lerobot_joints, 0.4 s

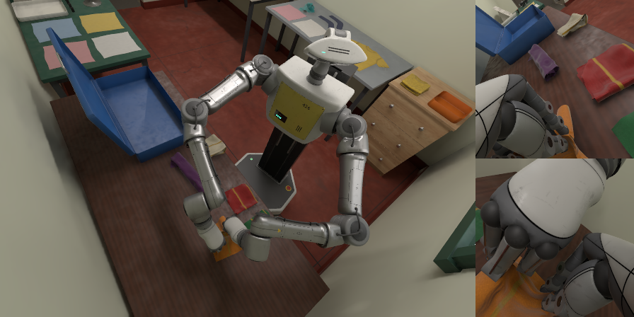R joints 83 24 -83 71 102 -42 -21, 713 100 859, 0 1 -100, 21 98 1, 0, tips 17 39 135, 26 52 135, 6 51 135, -11 47 60. L joints 57 45 -50 94 100 -74 -51, 630 121 860, 0 -1 -100, 21 98 -1, 0, tips 17 -39 135, 26 -54 136, 7 -54 135, -11 -46 60. Torso joints 679. Base. Camera 868 184 1776, -48 -26 -84, -64 75 14
{"right_j1.pos": 83.0, "right_j2.pos": 23.6, "right_j3.pos": -82.8, "right_j4.pos": 71.3, "right_j5.pos": 101.8, "right_j6.pos": -42.0, "right_j7.pos": -21.2, "right_grip.pos": 0, "right_thumb_x.pos": 16.5, "right_thumb_y.pos": 38.7, "right_thumb_z.pos": 135.0, "right_index_x.pos": 26.5, "right_index_y.pos": 51.6, "right_index_z.pos": 134.8, "right_middle_x.pos": 5.8, "right_middle_y.pos": 51.0, "right_middle_z.pos": 135.0, "right_ring_x.pos": -10.8, "right_ring_y.pos": 46.5, "right_ring_z.pos": 60.0, "left_j1.pos": 57.3, "left_j2.pos": 45.1, "left_j3.pos": -50.4, "left_j4.pos": 94.0, "left_j5.pos": 100.2, "left_j6.pos": -73.6, "left_j7.pos": -51.2, "left_grip.pos": 0, "left_thumb_x.pos": 16.5, "left_thumb_y.pos": -38.8, "left_thumb_z.pos": 135.3, "left_index_x.pos": 25.9, "left_index_y.pos": -54.0, "left_index_z.pos": 135.7, "left_middle_x.pos": 6.9, "left_middle_y.pos": -54.2, "left_middle_z.pos": 135.3, "left_ring_x.pos": -10.8, "left_ring_y.pos": -46.5, "left_ring_z.pos": 60.0, "t1.pos": 678.8, "forward.pos": 0.0, "left.pos": 0.0, "turn_left.pos": 0.0}

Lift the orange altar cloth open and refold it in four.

{"right_j1.pos": 84.8, "right_j2.pos": 24.8, "right_j3.pos": -81.6, "right_j4.pos": 72.7, "right_j5.pos": 102.4, "right_j6.pos": -43.9, "right_j7.pos": -20.0, "right_grip.pos": 0, "right_thumb_x.pos": 18.4, "right_thumb_y.pos": 55.1, "right_thumb_z.pos": 129.9, "right_index_x.pos": 23.7, "right_index_y.pos": 44.9, "right_index_z.pos": 132.0, "right_middle_x.pos": 5.8, "right_middle_y.pos": 44.6, "right_middle_z.pos": 131.1, "right_ring_x.pos": -10.8, "right_ring_y.pos": 45.7, "right_ring_z.pos": 60.6, "left_j1.pos": 59.1, "left_j2.pos": 46.2, "left_j3.pos": -49.2, "left_j4.pos": 95.4, "left_j5.pos": 101.8, "left_j6.pos": -75.1, "left_j7.pos": -49.3, "left_grip.pos": 0, "left_thumb_x.pos": 18.5, "left_thumb_y.pos": -55.5, "left_thumb_z.pos": 130.1, "left_index_x.pos": 23.5, "left_index_y.pos": -46.0, "left_index_z.pos": 132.6, "left_middle_x.pos": 6.1, "left_middle_y.pos": -47.2, "left_middle_z.pos": 132.0, "left_ring_x.pos": -10.8, "left_ring_y.pos": -46.5, "left_ring_z.pos": 59.9, "t1.pos": 677.5, "forward.pos": -0.3, "left.pos": 0.0, "turn_left.pos": 0.0}
